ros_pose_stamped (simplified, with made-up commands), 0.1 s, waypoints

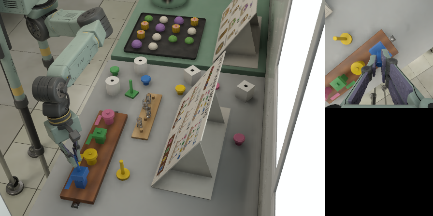R 551 -562 146, 14 -11 -99, -63 -78 0, 9. Base. Camera 992 -1255 1081, -17 70 -69, 98 21 -2
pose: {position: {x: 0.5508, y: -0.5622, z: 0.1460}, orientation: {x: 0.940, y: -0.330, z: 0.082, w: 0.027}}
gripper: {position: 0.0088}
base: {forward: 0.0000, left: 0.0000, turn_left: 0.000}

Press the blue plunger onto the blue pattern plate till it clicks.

pose: {position: {x: 0.5504, y: -0.5616, z: 0.1287}, orientation: {x: 0.940, y: -0.330, z: 0.080, w: 0.027}}
gripper: {position: 0.0005}
base: {forward: 0.0003, left: -0.0004, turn_left: 0.000}
